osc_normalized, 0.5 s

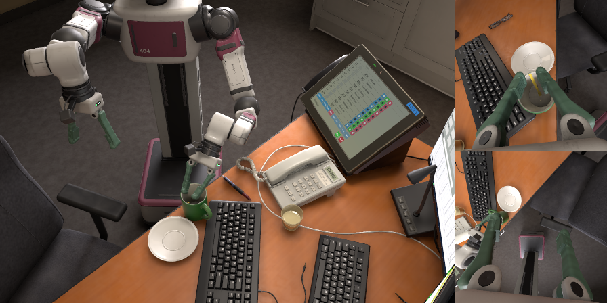R 612 -82 372, 23 9 -97, -26 -95 -15, 100. L 581 132 122, 68 -39 -61, -50 -87 0, 20. Camera 1286 255 1113, -66 -2 -75, -2 100 0

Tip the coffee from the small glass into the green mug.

[0.000, 0.000, 0.000, 0.000, 0.000, 0.000, -1.00, 0.009, 0.138, 0.098, 0.024, 0.053, 0.067, 0.24]
